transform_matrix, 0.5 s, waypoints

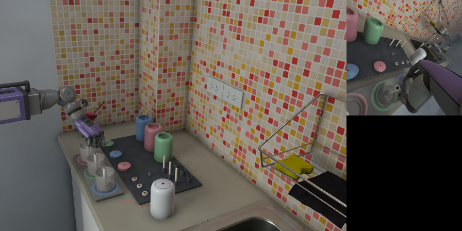R 590 -187 121, 0 0 -100, 28 -96 0, 0, tips 18 37 104, 20 55 103, 7 32 73, -8 29 66, -17 31 59. Base. Camera -36 -1105 746, 70 59 -40, 66 -75 5
matrix: 0.961 0.276 0.001 0.590 0.276 -0.961 -0.002 -0.187 0.000 0.002 -1.000 0.121; gripper: 0.000; thumb: 0.018 0.037 0.104; index: 0.020 0.055 0.103; middle: 0.007 0.032 0.073; ring: -0.008 0.029 0.066; little: -0.017 0.031 0.059
base: 0.000 0.000 0.000

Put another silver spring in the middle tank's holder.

matrix: 0.960 0.279 0.000 0.591 0.279 -0.960 0.000 -0.187 -0.001 0.000 -1.000 0.109; thumb: 0.018 0.040 0.102; index: 0.020 0.051 0.101; middle: 0.006 0.032 0.074; ring: -0.008 0.029 0.064; little: -0.016 0.031 0.060
base: -0.001 0.000 0.000
